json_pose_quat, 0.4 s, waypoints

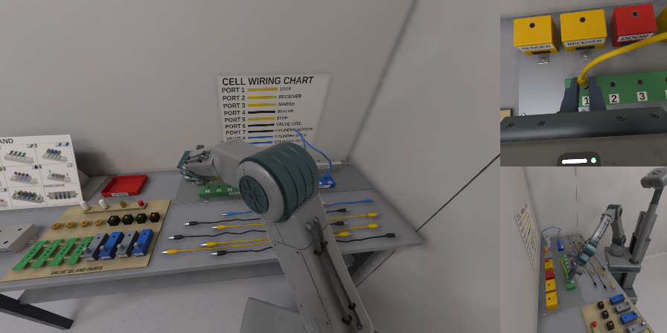R 492 497 87, 55 20 -81, 34 -94 0, 13. Base. Head 14 37. Camera 8 172 579, 77 20 -61, 25 -97 0
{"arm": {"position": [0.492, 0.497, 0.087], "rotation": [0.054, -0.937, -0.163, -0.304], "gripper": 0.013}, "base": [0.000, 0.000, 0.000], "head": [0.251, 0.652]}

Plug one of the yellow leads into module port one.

{"arm": {"position": [0.490, 0.495, 0.079], "rotation": [0.059, -0.934, -0.161, -0.313], "gripper": 0.000}, "head": [0.250, 0.653]}
